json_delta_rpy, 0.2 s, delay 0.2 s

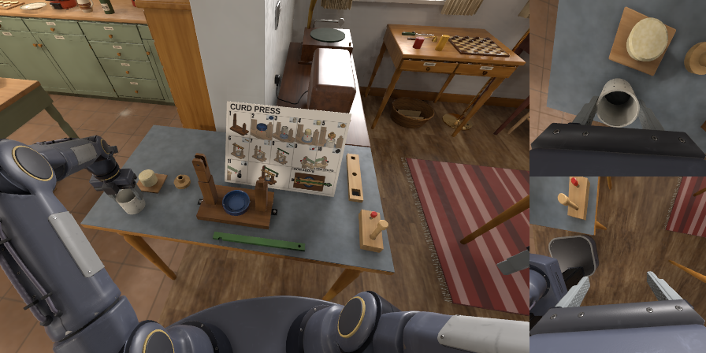R 138 -519 283, 0 0 -100, 0 -100 0, 103. L 540 411 58, 0 0 -100, 0 -100 0, 67. Base. Head -6 50. Camera 48 -8 711, 63 -7 -77, -11 -99 0

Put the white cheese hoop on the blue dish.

{"right": {"position": {"x": 0.1, "y": 0.3, "z": 0.0}}, "left": {"position": {"x": -2.2, "y": -5.1, "z": 18.6}, "rotation": {"roll": 0.0, "pitch": 0.1, "yaw": 0.3}, "grip": 0.52}}
